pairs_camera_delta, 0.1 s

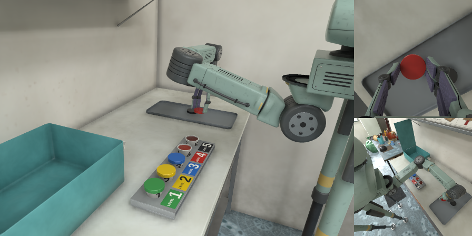R 107 -50 1172, -18 94 28, -60 -33 73, 53. Base. Camera 459, 5 -92 -38

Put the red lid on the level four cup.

position x=-8 y=-5 z=-41 rotation rx=-0.1 ry=+2.3 rz=+0.9 grip=-3 | base forward=+0 left=+0 turn_left=+0.0
